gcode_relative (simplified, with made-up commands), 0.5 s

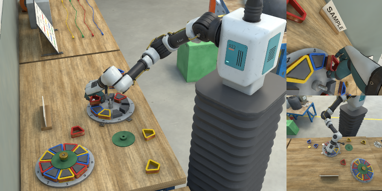R 304 -614 59, -31 -26 -91, 65 -76 0, 31, tips 14 15 124, 14 77 125, 6 45 63, -10 43 56, -22 42 51. Base. Camera 1193 579 1093, -59 -57 -57, -69 72 0

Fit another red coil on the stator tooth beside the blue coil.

G91 G1 X2.9 Y3.3 Z-10.2 A-0.3 B0.3 C-0.5 S16.0
